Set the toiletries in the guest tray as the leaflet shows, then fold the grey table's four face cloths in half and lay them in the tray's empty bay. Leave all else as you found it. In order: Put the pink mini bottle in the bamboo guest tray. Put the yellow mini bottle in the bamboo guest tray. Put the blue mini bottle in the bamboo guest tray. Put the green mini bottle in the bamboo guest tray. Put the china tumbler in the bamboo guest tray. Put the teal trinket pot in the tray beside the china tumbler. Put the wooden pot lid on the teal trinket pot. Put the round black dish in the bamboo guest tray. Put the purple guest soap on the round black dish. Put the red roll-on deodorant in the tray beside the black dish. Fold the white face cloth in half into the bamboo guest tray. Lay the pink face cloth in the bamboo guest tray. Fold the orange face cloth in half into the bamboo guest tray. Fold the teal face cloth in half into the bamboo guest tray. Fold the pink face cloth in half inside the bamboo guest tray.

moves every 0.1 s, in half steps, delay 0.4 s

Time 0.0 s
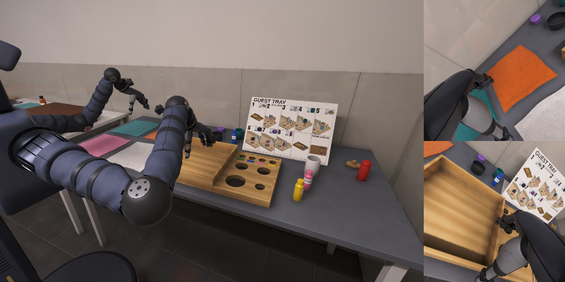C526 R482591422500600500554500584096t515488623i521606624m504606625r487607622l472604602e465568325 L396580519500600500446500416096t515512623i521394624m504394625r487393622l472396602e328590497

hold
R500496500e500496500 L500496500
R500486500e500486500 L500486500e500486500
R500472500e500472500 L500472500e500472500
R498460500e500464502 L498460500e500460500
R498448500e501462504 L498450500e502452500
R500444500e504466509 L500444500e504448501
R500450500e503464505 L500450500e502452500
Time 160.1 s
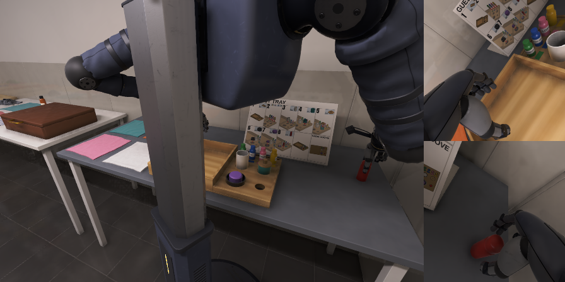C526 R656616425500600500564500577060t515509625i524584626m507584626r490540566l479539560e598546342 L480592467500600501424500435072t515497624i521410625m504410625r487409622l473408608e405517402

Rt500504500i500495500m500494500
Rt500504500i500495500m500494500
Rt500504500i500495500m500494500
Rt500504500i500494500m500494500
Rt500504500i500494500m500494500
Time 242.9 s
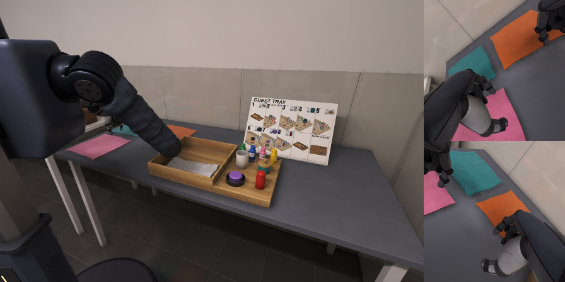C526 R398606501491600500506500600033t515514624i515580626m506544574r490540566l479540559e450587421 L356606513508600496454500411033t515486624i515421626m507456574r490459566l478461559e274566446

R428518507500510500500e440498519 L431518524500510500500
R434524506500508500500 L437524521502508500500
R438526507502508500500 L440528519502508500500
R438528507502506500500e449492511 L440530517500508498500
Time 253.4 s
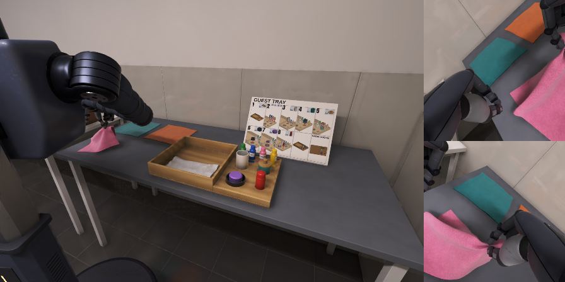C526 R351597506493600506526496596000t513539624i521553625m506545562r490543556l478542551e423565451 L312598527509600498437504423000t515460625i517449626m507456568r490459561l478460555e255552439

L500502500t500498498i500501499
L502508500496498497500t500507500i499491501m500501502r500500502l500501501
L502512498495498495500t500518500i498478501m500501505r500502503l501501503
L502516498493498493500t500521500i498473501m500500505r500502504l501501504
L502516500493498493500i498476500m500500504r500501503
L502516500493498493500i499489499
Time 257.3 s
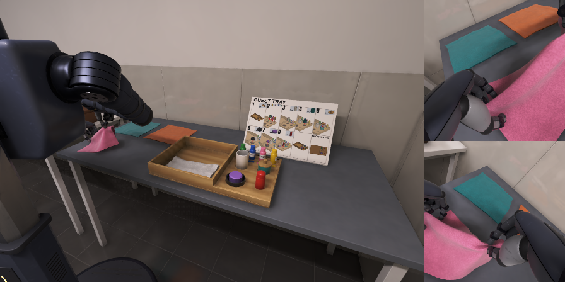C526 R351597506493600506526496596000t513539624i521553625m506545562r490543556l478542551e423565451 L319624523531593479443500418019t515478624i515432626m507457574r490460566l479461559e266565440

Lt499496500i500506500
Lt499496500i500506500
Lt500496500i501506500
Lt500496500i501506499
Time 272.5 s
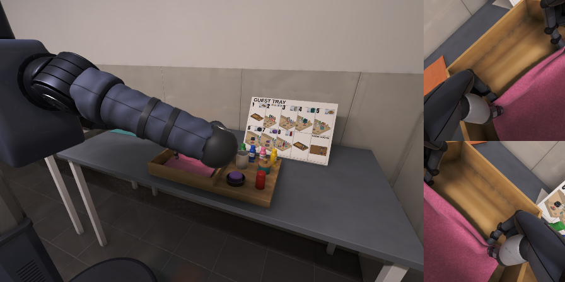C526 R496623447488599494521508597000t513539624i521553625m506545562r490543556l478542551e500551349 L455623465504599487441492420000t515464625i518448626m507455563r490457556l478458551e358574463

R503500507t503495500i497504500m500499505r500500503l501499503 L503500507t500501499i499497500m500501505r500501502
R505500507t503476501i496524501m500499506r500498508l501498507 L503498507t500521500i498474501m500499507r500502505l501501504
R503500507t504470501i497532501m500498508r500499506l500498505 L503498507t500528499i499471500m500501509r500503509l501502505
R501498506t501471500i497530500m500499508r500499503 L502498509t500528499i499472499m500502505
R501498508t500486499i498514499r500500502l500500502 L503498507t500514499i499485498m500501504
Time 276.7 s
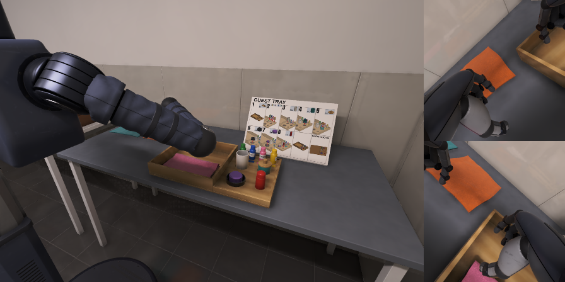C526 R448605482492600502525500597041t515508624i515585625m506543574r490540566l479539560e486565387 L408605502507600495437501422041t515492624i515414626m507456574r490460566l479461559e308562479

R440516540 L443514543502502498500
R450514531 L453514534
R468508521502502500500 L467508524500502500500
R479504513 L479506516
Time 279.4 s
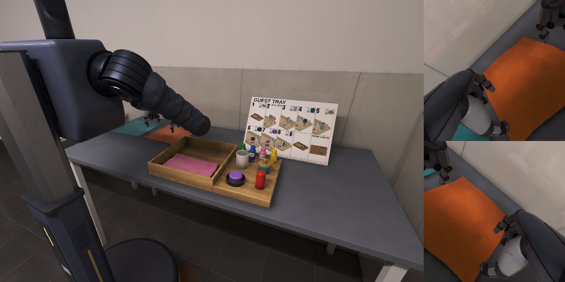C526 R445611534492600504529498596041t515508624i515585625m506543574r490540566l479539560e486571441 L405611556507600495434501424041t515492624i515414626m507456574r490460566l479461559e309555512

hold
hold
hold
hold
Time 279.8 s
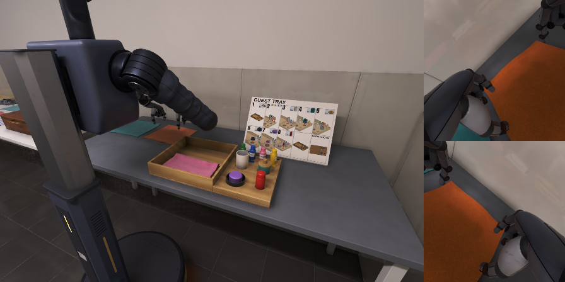C526 R449611542492600504529499596041t515508624i515585625m506543574r490540566l479539560e491571449 L409611564507600495435501424041t515492624i515414626m507456574r490460566l479461559e314555520

hold
hold
hold
R500510500 L500510500
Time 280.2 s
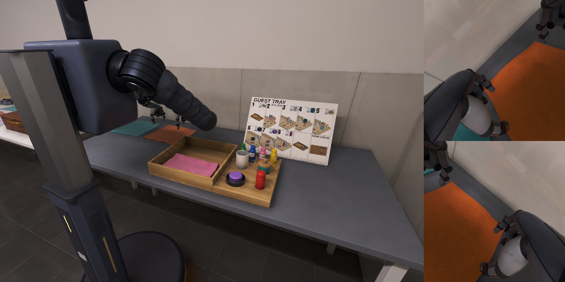C526 R449611542492600504529498596041t515508624i515585625m506543574r490540566l479539560e490571449 L409611564507600496435502424041t515492624i515414626m507456574r490460566l479461559e314555520

R502524502 L504522503
R504538503 L506536503
R506546501 L506546503
R506548501498502500500 L504548503500502500500
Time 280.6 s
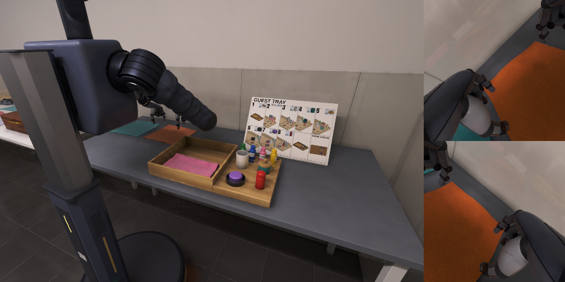C526 R449612542492600504529498596041t515508624i515585625m506543574r490540566l479539560e490572449 L409612563508600496435502424041t515492624i515414626m507456574r490460566l479461559e314555520

R504546501 L504544503
R502536502500500500500 L504536503
R500526500 L502528500
R500518500 L500518500
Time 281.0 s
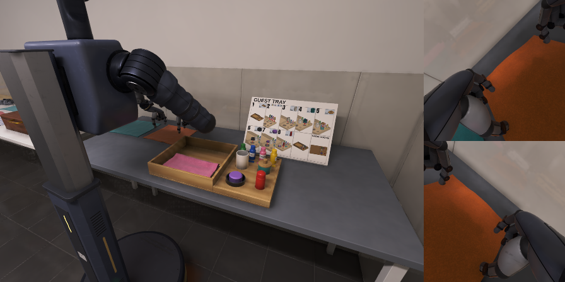C526 R450621542492600503530499595041t515508624i515585625m506543574r490540566l479539560e488574447 L410621564507600495434501425041t515492624i515414626m507456574r490460566l479461559e316559519

R500512498 L500512498
R500508500 L500508500
R500508500 L500508500
hold
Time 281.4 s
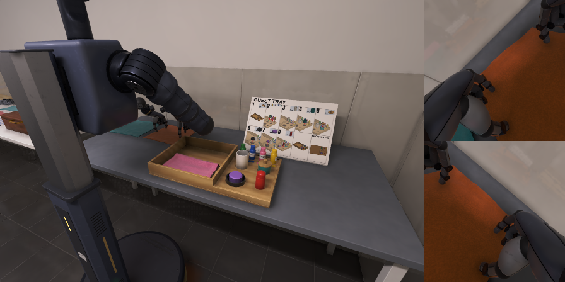C526 R450627542492600503530499595041t515508624i515585625m506543574r490540566l479539560e487576447 L410627565507600495434501425041t515492624i515414626m507456574r490460566l479461559e318561518

hold
hold
hold
hold
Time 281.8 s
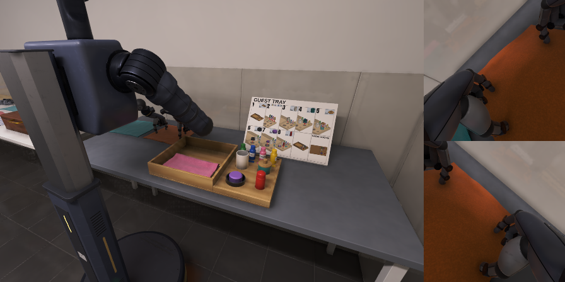C526 R450629542492600503530499596041t515508624i515585625m506543574r490540566l479539560e486576446 L410629565507600495434501425041t515492624i515414626m507456574r490460566l479461559e318562518

hold
L498500502
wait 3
Rt500508500i500492500 Lt500492500i500508500
Rt500512500i500488500 Lt500489500i500511500
Ri500488500 Lt500489500i500511500
Rt500510500i500488500 Lt500490500i500512500
Rt500509500i500487500 Lt500491500i500513500
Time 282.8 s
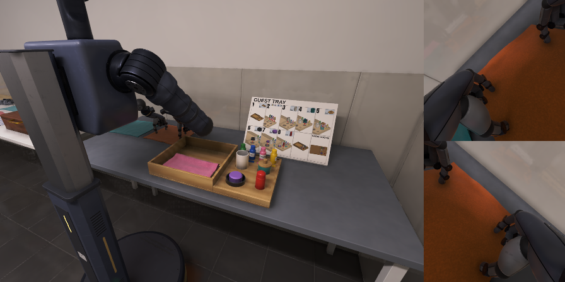C526 R450629542492600503530499595041t515508624i515585625m506543574r490540566l479539560e486576446 L410629565507600495434501425041t515492624i515414626m507456574r490460566l479461559e318562518

Rt500509500i500489500 Lt499491500i500513500
Rt500510500i500493500 Lt500489500i500507500
Rt500504499i501493498 Lt500495499i501507498
Rt501513496i503484495m500500498r500501498l500501498 Lt501486496i502516495m500500498r500499498l500500498
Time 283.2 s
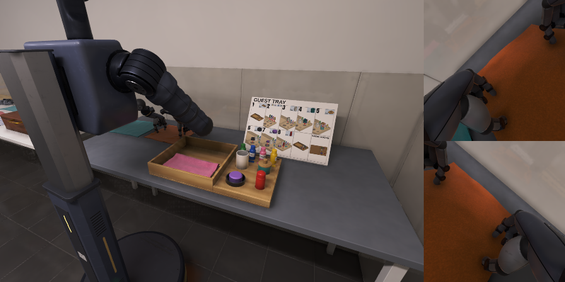C526 R450629542492600503530499595021t515521625i515569626m506543574r490540566l479539560e486576446 L410629565507600495434501425021t515479625i515430626m507456574r490460566l479461559e318562518

Rt502521493i504477491m500500497r500500497l500500497 Lt502480493i504523492m500500497r500500497
Rt502521493i504479492m500500497l501500497 Lt502479493i504520492l501500497
Rm500500497r500500497l501500497 Lt501485495m500500497r500500497
Rm500500497r500500497 Lt501486495i501512495m500500497r500500497l501499498
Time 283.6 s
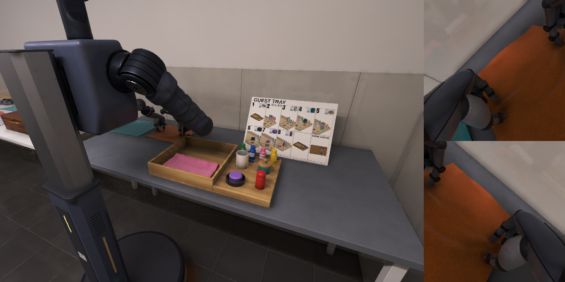C526 R450629542492600503530499596011t515527624i515561625m506543574r490540566l479539560e486576446 L410629565507600495434501425009t515472625i516439625m507456574r490460566l479461559e318562518

Rt500513496i497489495m500500497l500500498 Lt499489497i498509497m500500497r500500497l500500498
Rt499510497i494493497m500500497r500500497l500500498 Lt499493498i497506498m500500497r500500497l500500498
Rt499506499i494495499m500500497l500500498 Lt500495499i500504499m500500497r500500497l500500498
Rt500503500i497496499m500500497r500501497l500501498 Lt500496500i500502500m500500497l500499498
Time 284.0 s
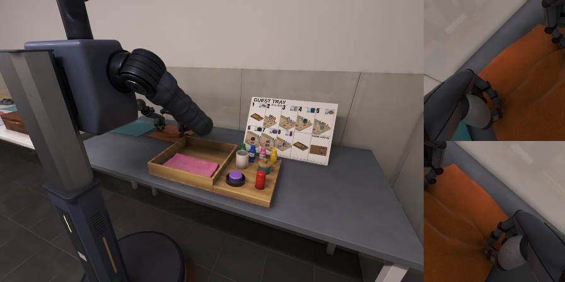C526 R450629542492600503530499595000t518535622i524550623m507543571r490540562l479539556e486576446 L410629565507600495434501425000t518465623i521449623m507456570r490460562l479461556e318562518

Rt501502500i499498500m500500497 Lt500498500i500501500r500499498
Rt502502500m500501498l500501499 Lt500499500i499500501r499498500
Rt502501500i500500501m500501500r499501501l500501501 Lm500500502l500500501
Rt501501500m500500503r499501502l500500502 L500500500m500500503r500500503l500500502
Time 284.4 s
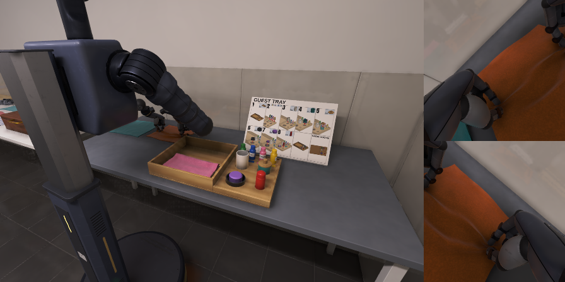C526 R449629542492600504530499596000t514534623i517551624m507543566r490540559l479540553e486576447 L410629565508600495434502425000t515466623i517449624m507456566r490460559l479460553e318562518

Rt501501500i500501500m500500504r500500503l500500503 Lm500500504l500501503
Rm500500504r500500503l500499503 Lm500500504r500501503
Ri499501500m500500503r500499503 Lt500500501r500500503l501501502
Rt500501500m500500503l501499502 Li500499500m499500503l501500502
Rr500500502 Lr500500502
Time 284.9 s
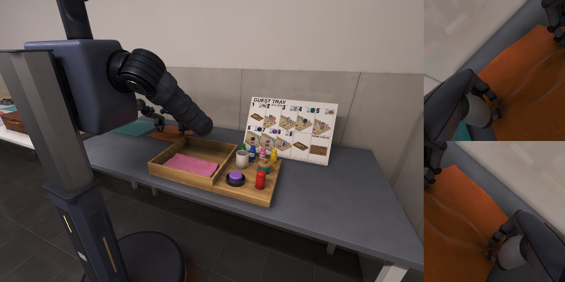C526 R450628542492600504530499596000t515533624i517551625m507544567r490541560l478540554e486576447 L410629565507600495434501425000t515466624i517448625m507456568r490459560l478460555e318562518

Rm500500502l501500501 Lt500499500i500501500
Rt500501500l500500501 Lm500500501l500500501
Rr500500501 Lr500500501
R500500500t500499500i500502500m500500501l500500501 L500498500t500501500i500498501
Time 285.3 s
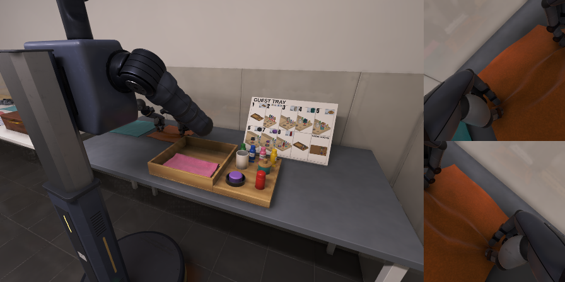C526 R450629542492600503530499595001t515532624i516553625m507544571r490541563l479539557e486576446 L410629565507600495434501425000t515465625i516447625m506456572r490459564l479460557e318562518

R500496500t500495500i499509501r500499501 L500494500t500509500i499489501m500500501r500500501l500500501
R500494500t500490500i499517501m500500502r500500502l500500501 L502494500t500516500i499478501m500500502r500500501l500500501
Rt500489500i499518500r500500502l500500501 L502494500t500518500i499477499r500500501l500500501
R500496500
hold
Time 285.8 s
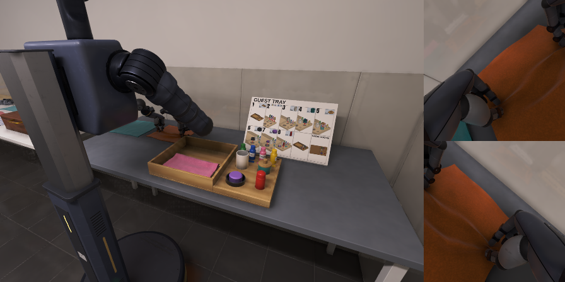C526 R450628542492600503530499595006t515530624i516558625m507544573r490540565l479539558e486576447 L410628565507600495434501425005t515470625i516442626m506456573r490459565l479461558e318562518

R502498500 L500500500498500502500
hold
R502500500500500502500 L500500498496500501500
R502500500498500502500 L498500498495500503500
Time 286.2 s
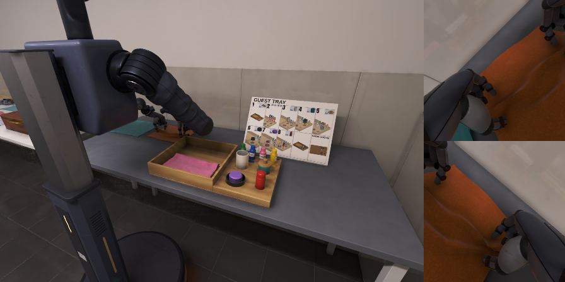C526 R450628542492600503530499595023t515520624i515573625m507544574r490541566l478539559e486576447 L410627565507600495434501425030t515485625i515422625m506456574r490459566l478461559e318561518

R504500501 L498498498495500503500
R504500501
L500500500498500502500
R502500498 L500500500495500503500
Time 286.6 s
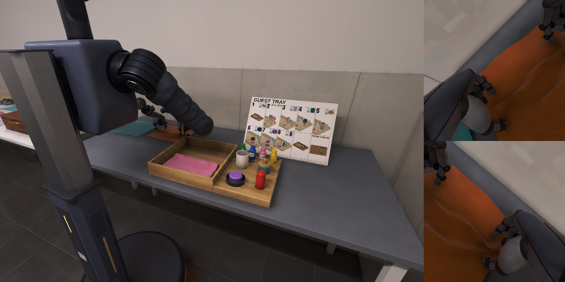C526 R450628542491600503530500595024t515520624i515573625m507544574r490541566l478539559e487576447 L410627564506600493434498425031t515485625i515422625m506456574r490459566l478461559e319561519

R502500498
R502502500 L500500500
R500504500 L498504498
R498504500 L498506500
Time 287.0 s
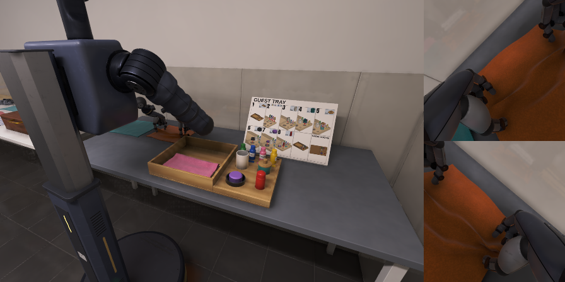C526 R451628542492600502530500595024t515520624i515573625m507544574r490541566l478539559e487576447 L410627564504599490434495425031t515485625i515422625m506456574r490459566l478461559e319560520

R500504500 L500506500
R500504500
L500502500
hold
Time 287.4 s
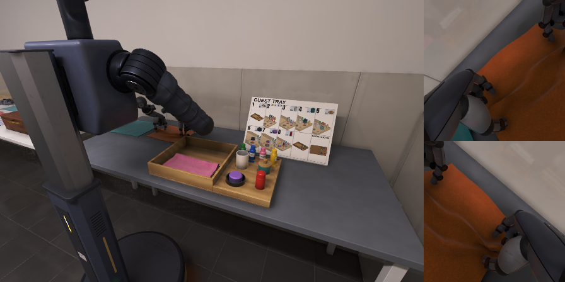C526 R451628542492600502530500595024t515520624i515573625m507544574r490541566l478539559e487576447 L410628564504599489434495425031t515485625i515422625m506456574r490459566l478461559e320561520

hold
hold
hold
hold
Li499499501
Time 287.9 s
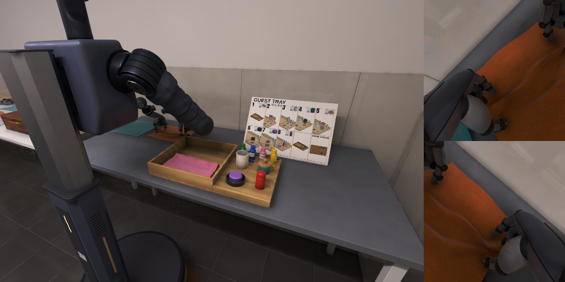C526 R451629542492600502530500595024t515520624i515573625m507544574r490541566l478539559e487576447 L410628564504599489434495425031t515485625i515422625m506456574r490459566l478461559e320561519

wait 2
Rt500508500i500493500 Lt500490500i500508500
Rt500512500i500489500 Lt500488500i500514500
Ri500489500 Lt500488500i500515500
Rt501507498i501493498m500500499r500500499 Lt500489500i500509499
Rt501516495i502485495m500500497r500500497l501500498 Lt500496500i501507499
Rt502522492i503480492 Lt500496500
Rm500500497r500500497l501501497 Lt501494498i502512498m500500499
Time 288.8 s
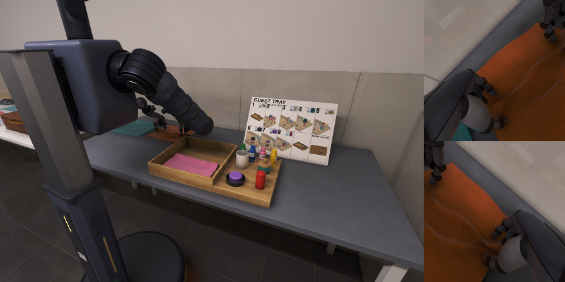C526 R451629542492600502530500595013t515528624i515566625m507544574r490541566l478539559e487576447 L410628564504599490434495425019t515476625i515429626m506456574r490459566l478461559e320561519

Rt501516495m500500497r500500497 L500500498t501485495i503519494m500500497r500500497l501500498
R498500500m500500497l500500498 Lt501483494i503521493
Rt501516494i503485495m500500497r500500497l500500498 Lt500491497i501510496m500500497l501500497
Rt501515494i503486495m500500497l500500498 L500500500502500498500t500496499i500505499m500500497r500500497
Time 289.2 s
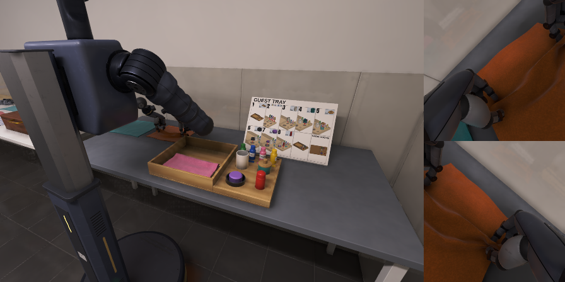C526 R451629543492600502530500595000t516537622i516557623m507544571r490541564l479539558e487576447 L410628564504599490434495425008t515470625i515436626m506456574r490459566l478461559e320561519

Rt500512496i502488496m500500497r500500497l500501498 Lt500498499i500503499m500500497l500500498
Rt500510497i501491497m500500497r500501497l500501498 Lt500499500i500502500m500500497r500500497l500500498
Rt499507498i500494498m500500497l500501498 Lt500499500i500501500m500500497l500499498
Rt499504499i500496499r500501498l500501498 L500500500502500498500t500500501i500500501m500500498r499499499
